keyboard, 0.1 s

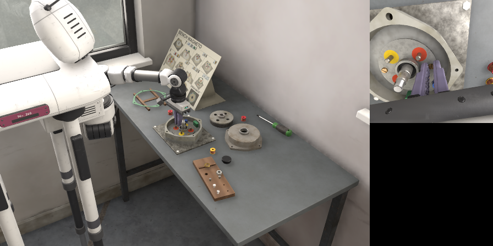R -32 1024 1471, 0 100 0, -62 0 78, 9. Base. Camera 1065, 0 57 82, 100 0 0

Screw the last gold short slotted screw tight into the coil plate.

> r3 x9
